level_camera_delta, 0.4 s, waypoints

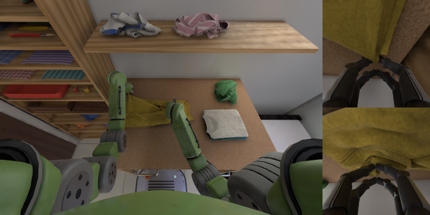R 80 653 431, 7 77 64, -100 0 10, 0, tips 18 -9 144, 18 5 143, -18 5 143, -18 -5 143. L -239 652 552, -5 90 43, -99 0 -12, 0, tips 18 8 146, 18 -6 146, -18 -4 145, -18 5 144. Base. Head 0 57. Camera 1500, 0 84 54, 100 0 0

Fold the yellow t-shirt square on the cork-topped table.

R500500500t500520489i500473483m500474484r500527484 L499515508500500500500t499475485i500533477m500532479r500469480 B500500500
